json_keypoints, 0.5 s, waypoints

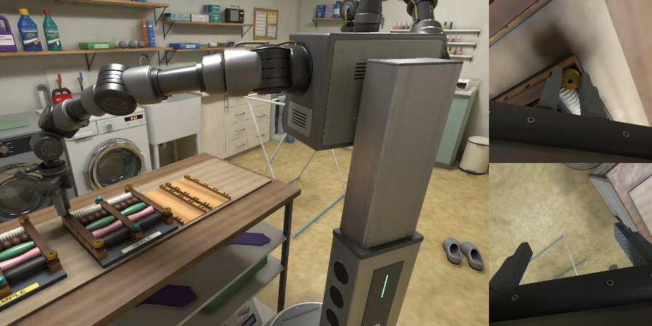R 339 -186 453, 0 0 -100, 0 100 0, 110. L 329 819 77, 0 0 -100, 96 -29 0, 23. Base. Camera -610 589 582, 85 -34 -40, -36 -93 1
{"right": {"points": [339.0, -186.4, 572.9, 339.2, -251.2, 452.8, 339.1, -121.2, 453.0]}, "left": {"points": [328.1, 819.4, 196.9, 349.4, 813.1, 77.0, 307.9, 825.6, 76.8]}, "base": [0.0, 0.0, 0.000]}

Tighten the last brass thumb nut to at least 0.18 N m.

{"right": {"points": [338.7, -187.6, 572.8, 338.9, -252.3, 452.6, 338.9, -122.3, 452.9]}, "left": {"points": [327.7, 818.1, 197.5, 330.0, 801.6, 77.5, 326.2, 833.8, 77.4]}, "base": [-0.1, 0.0, 0.001]}
